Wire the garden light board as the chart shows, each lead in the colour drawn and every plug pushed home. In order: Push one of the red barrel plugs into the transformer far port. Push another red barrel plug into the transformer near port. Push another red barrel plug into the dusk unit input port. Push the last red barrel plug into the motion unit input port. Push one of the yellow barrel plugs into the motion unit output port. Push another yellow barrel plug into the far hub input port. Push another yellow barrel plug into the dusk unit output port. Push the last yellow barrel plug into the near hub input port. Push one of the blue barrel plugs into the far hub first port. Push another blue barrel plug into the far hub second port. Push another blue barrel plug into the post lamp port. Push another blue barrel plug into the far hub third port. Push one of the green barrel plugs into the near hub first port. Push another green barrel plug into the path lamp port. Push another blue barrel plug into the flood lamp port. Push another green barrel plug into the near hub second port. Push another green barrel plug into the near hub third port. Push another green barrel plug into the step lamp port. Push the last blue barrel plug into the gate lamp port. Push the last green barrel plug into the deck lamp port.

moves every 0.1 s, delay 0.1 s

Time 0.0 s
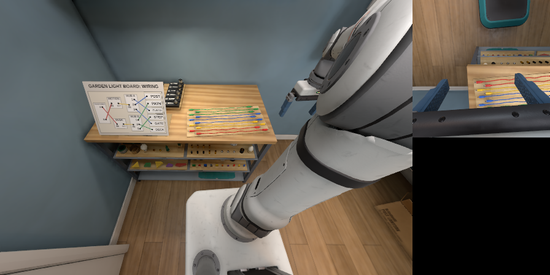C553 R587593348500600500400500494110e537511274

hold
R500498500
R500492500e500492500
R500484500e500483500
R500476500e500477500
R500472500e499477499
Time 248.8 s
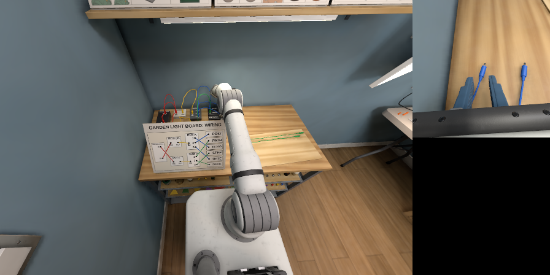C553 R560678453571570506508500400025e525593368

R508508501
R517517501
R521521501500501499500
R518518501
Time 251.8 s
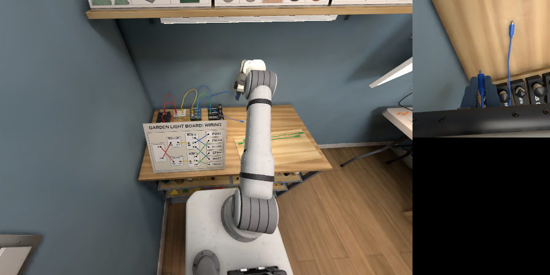C553 R556653452490599509478507403011e547568359

R467471486507513531500
R462474480507514529500
R457484471507514524500
R454496464506513518500
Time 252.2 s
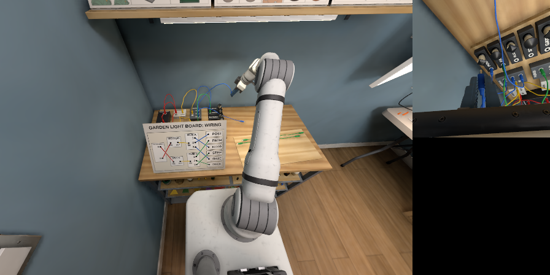C553 R543642447454586524458503409011e551554351

R452511462504512512500
R454523466503510508500
R461539477502506504500
R468549489501503502500
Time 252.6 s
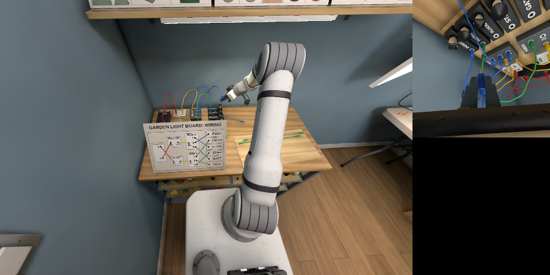C553 R525644434444573539443500418011e545542341

R473552498
R477547503
R483535504
R488524503
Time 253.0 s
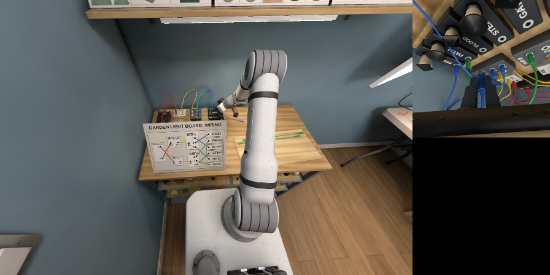C553 R513664432444572541441500419011e540550349

R494512502
hold
hold
hold
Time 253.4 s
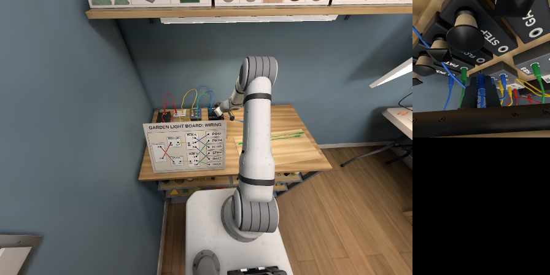C553 R510671433444572541441500419011e539555352

hold
R500504499
R499507498
R499509499
R500509499
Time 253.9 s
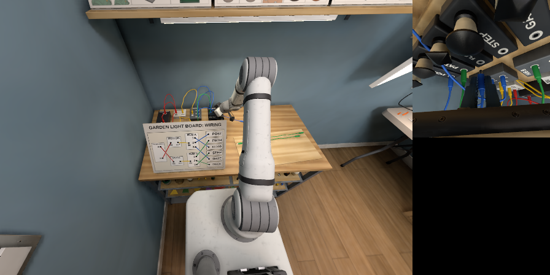C553 R510672432444572541441500419011e539555353

R500509499
R500509499
R500509500
R500511500
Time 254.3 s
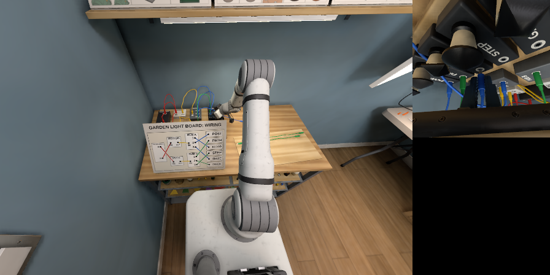C553 R510675432444572541441500419011e539558354

R500513499
R501515499
R500514499
R499510500
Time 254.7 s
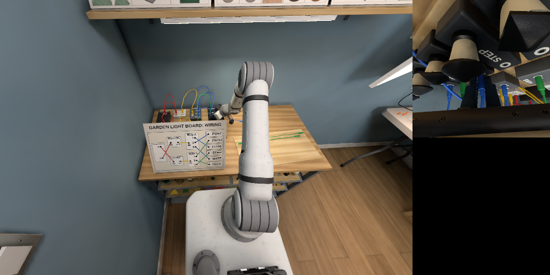C553 R510678433443571542441500419011e539560357

R499506500
R500503499
R500502499
hold
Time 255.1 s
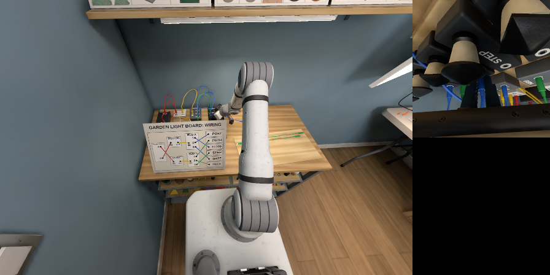C553 R510678433444571542441500419011e539560356

hold
R500500500500500500500
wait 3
R500500500500500500510
R500500500500500500508
hold
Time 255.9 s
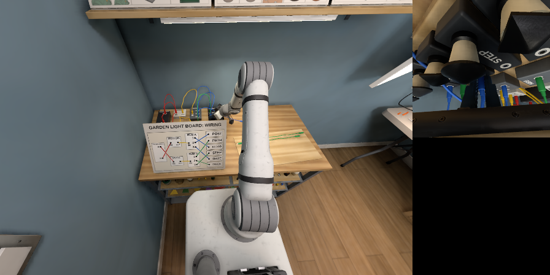C553 R510678432444571542441500419011e539560356

hold
hold
hold
R503495498
R510483493
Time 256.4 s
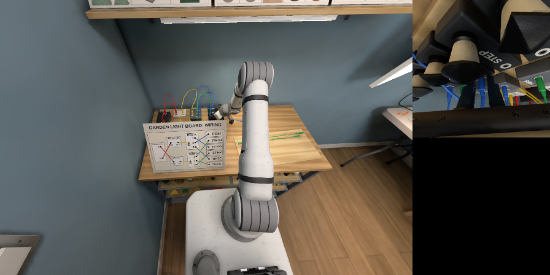C553 R510678432444571542441500419019e539560356

R518470488496503501500
R526459484488509503500
R530458484481514505500
R528464486476518506500
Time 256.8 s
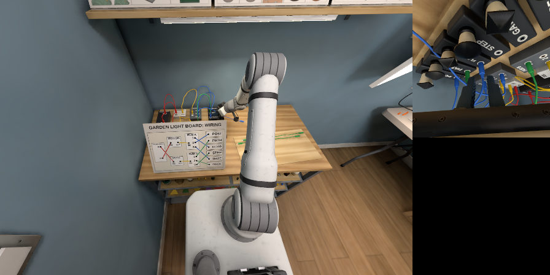C553 R518665427445574539435491425019e542551350

R525473488473520506500
R524481487471521506500
R525487484471521506500
R526493480471521506500
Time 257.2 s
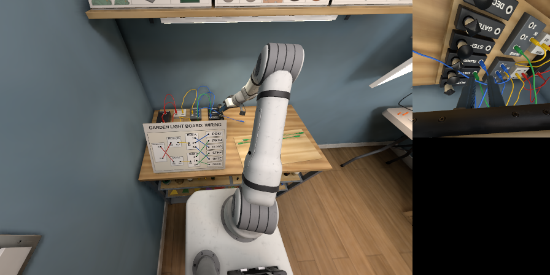C553 R528655422447581525420461454019e546543342

R526496479472521506500
R526498478472521506500
R526500477472521507500
R526501476472521507500
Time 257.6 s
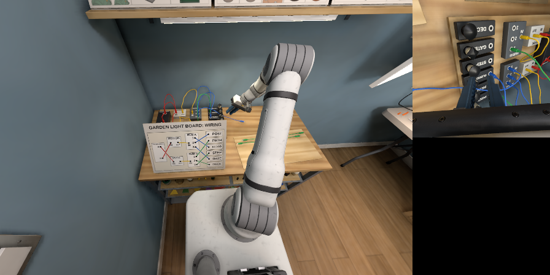C553 R539653412443582508418443503019e553543341

R526503475472521506500
R526503475473521506500
R526504475473521506500
R527506476472521507500
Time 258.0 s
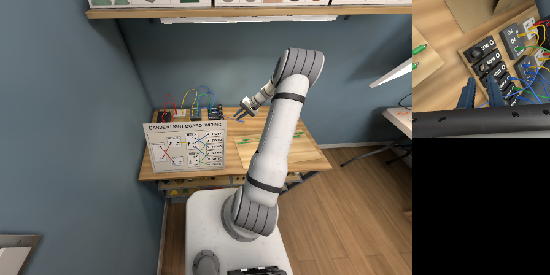C553 R550655402436577495431446548019e562547341

R528509477472520507500
R529513479473520506500
R530517480473521506500
R531523483472521506500
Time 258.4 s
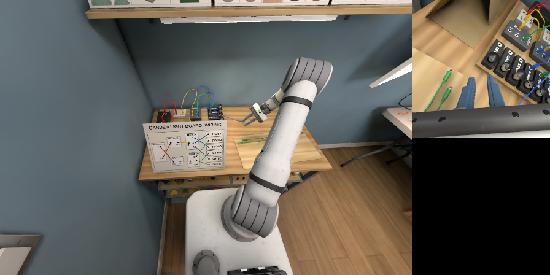C553 R560658394428568488451462579019e570552343

R533530486473520506500
R532537491476518506500
R528538494481514505500
R520531498487510503500
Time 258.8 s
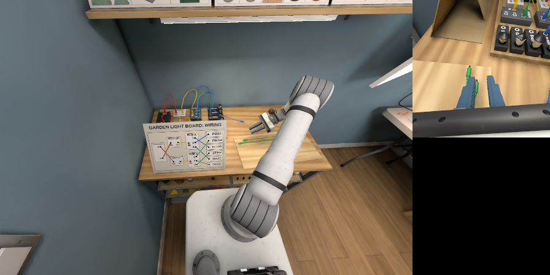C553 R572671389418556486478491597019e583567345

R513521500493506501500
R506510500497503500500
hold
hold
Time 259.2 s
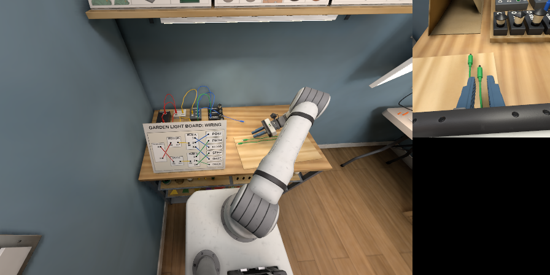C553 R577678388416553487485500599019e589578347

hold
hold
R490505498
R481511495500501500500
R477514494
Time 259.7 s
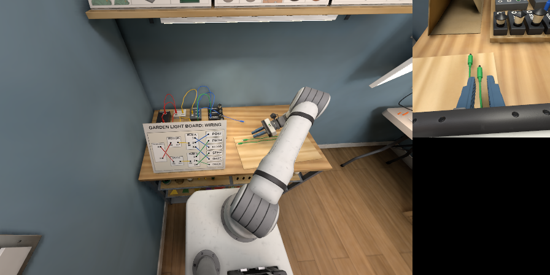C553 R576679388416553487485500599019e589578347

R481512495501501500500
R486510496
R491510497500501500500
R494510499
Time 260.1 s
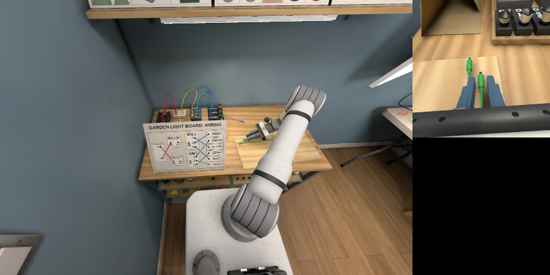C553 R568684386416553489486500599019e586578348

R496509499
R497506499
hold
R500501500
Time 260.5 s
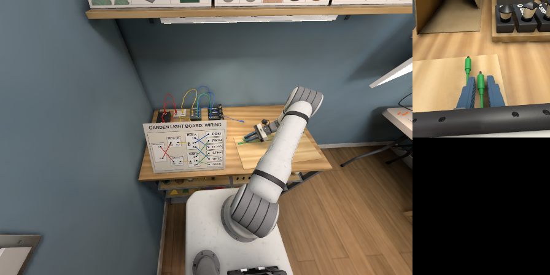C553 R566687386416553489487500599019e586580350

R500501500500500500481
R500501500
hold
hold
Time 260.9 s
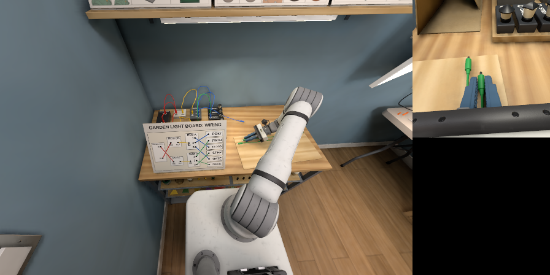C553 R566687386416553489487500599011e586580350

hold
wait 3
R501486501501500499500
R502470502504499497500
R501456506514496494500
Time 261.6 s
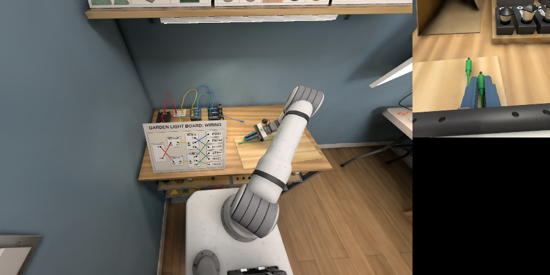C553 R566684386416553489487499599010e586579349

R499455510524493493500
R497461514530491492500
R496470515532491493500
R495476515533491493500
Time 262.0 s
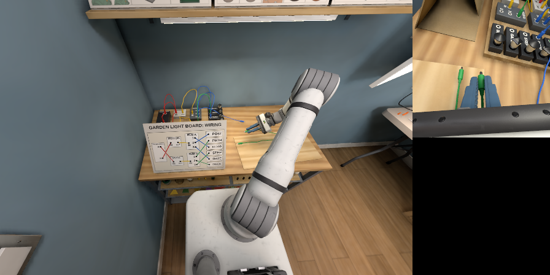C553 R566668390423564501476469592010e580560342

R495478515533490493500
R494478515533490492500
R494479515533490492500
R493479515533489493500
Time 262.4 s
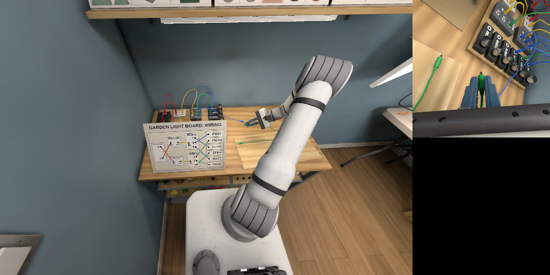C553 R564659396429567522460436565010e575548336

R492479514532488493500
R489480514532487493500
R487480513531485493500
R484482513530483492500
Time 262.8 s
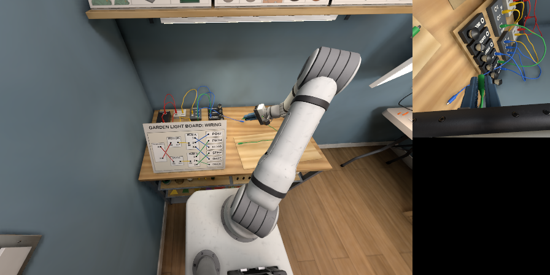C553 R560651402430561538444421524010e572542332

R482483513529482492500
R478486512528480492500
R476488511527479491500
R473490510525477490500
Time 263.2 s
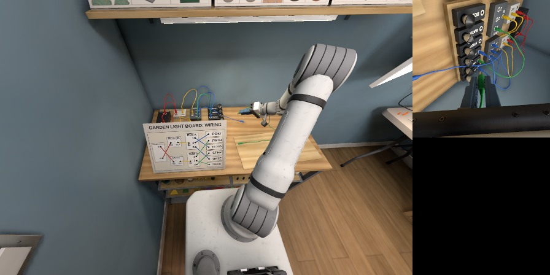C553 R552645407426553542435428477011e568541333

R470493508522475489500
R467496507520474488500
R464499507519474487500
R459503505518474485500
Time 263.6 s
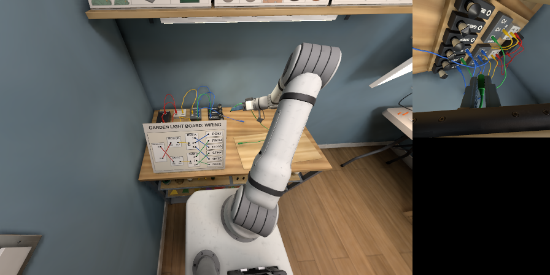C553 R540642411422554532441452436011e563541336

R454507502517474484500
R447514499515476483500
R442520495512480482500
R440526491509486483500
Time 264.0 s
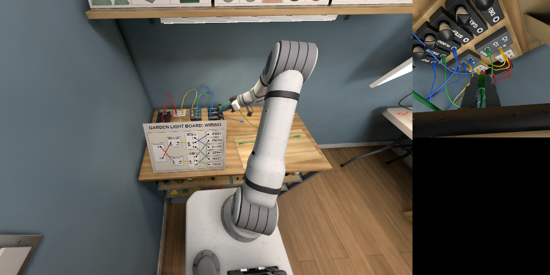C553 R518648412429568517463483409011e547540340

R442528488506490484500
R449526488503494487500
R457524489502495489500
R467523492502497491500
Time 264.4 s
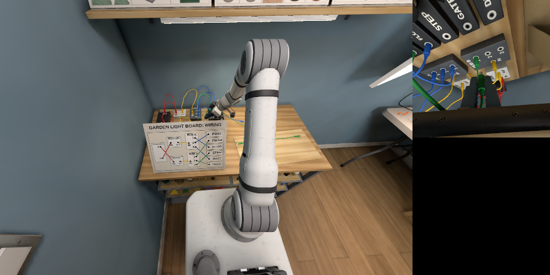C553 R497659407441580514471495404011e532540341

R476524494502498492500
R483524496501500494500
R488521497501500496500
R494513498
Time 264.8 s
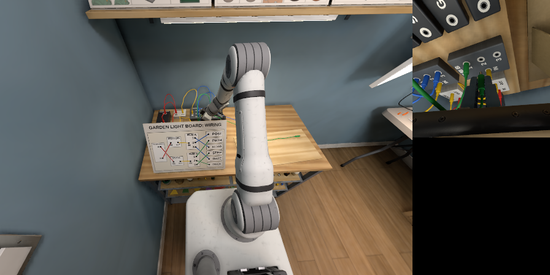C553 R489668406448585514473499404011e525543343

hold
hold
hold
hold
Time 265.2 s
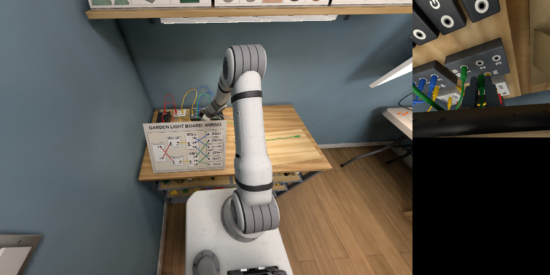C553 R488669405449585514473500404011e524544344

R501503500
R501507500
R501510501
R501509501
R501509500
